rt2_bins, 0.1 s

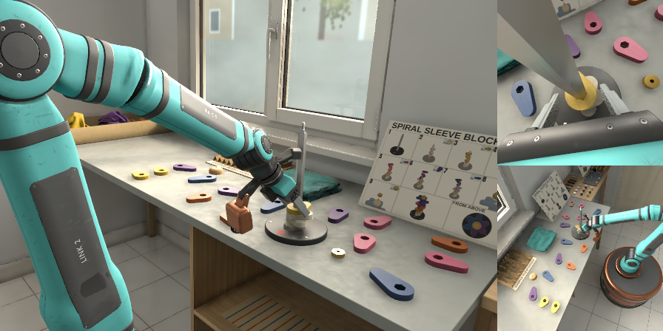R 574 17 73, 63 -14 -76, -22 -98 0, 73. Base. Camera -186 -596 467, 66 70 -28, 73 -68 3

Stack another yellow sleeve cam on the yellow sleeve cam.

0 124 129 131 128 128 128 86 128 128 128
